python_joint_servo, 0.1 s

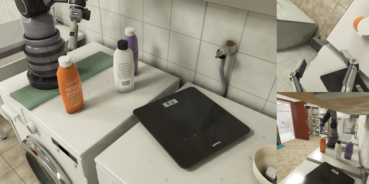R joints -1 13 130 -51 37 -6, 341 -84 1155, 18 -46 -87, -72 54 -44, 74. Camera 896 -434 1469, -52 60 -61, 76 66 -1
arm.servo_j([-0.025, 0.233, 2.269, -0.887, 0.647, -0.112])
arm.gripper.move(0.074)

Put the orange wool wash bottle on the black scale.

arm.servo_j([0.005, 0.227, 2.268, -0.733, 0.640, -0.134])
